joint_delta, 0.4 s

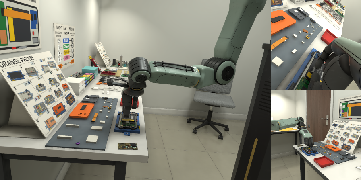R joints -79 7 89 -38 -102 99, 289 396 39, 3 3 -100, 90 -43 2, 3, tips 23 40 128, 24 73 130, 8 52 87, -13 48 77. Torso joints 700. Base. Camera -387 771 376, 82 -50 -27, -50 -86 8

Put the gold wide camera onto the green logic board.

R557461557511622308501t500500500i500500500m500500503r500500503 B500500500
